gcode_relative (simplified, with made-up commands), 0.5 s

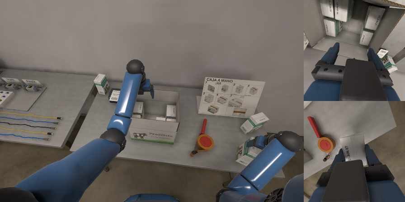R 371 -545 250, 24 -13 -96, -48 -88 0, 63. L 633 40 361, 14 -12 -98, 9 99 -11, 90. Base. Head 0 52. Camera 104 -8 975, 62 0 -78, 0 -100 0

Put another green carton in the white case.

T1 G91 G1 X0.0 Y0.0 Z0.0 A0.0 B0.0 C0.0 S52.9
M100 (base) 68.5 81.9 -9.1
